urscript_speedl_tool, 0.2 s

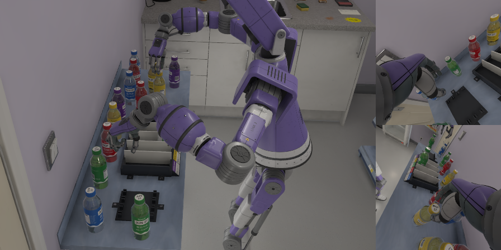R -111 894 1716, 0 100 -1, -37 -1 -93, 39, tips 15 19 125, 24 74 125, 6 73 125, -10 41 66. L -183 838 1047, 0 100 0, 97 0 -24, 39, tips 15 -20 124, 24 -73 125, 7 -74 125, -10 -40 66. Base. Camera 1082, 1 58 82, 100 -3 0

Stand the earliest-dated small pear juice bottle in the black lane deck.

speedl(in_tool([-0.001, 0.000, 0.053, 0.00, 0.00, 0.00]), a=5) # right
rq_move(168) # right
set_thumb([-0.001, 0.029, 0.000]) # right
set_index([0.000, -0.020, 0.000]) # right
set_middle([0.000, -0.020, 0.000]) # right
set_ring([0.000, 0.000, 0.000]) # right
speedl(in_tool([0.000, 0.000, 0.000, 0.00, 0.00, 0.00]), a=5) # left
rq_move(151) # left
set_thumb([0.000, 0.000, 0.000]) # left
set_index([0.000, 0.000, 0.000]) # left
set_middle([0.000, 0.000, 0.000]) # left
set_ring([0.000, 0.000, 0.000]) # left
set_base([0.000, 0.000, 0.00])
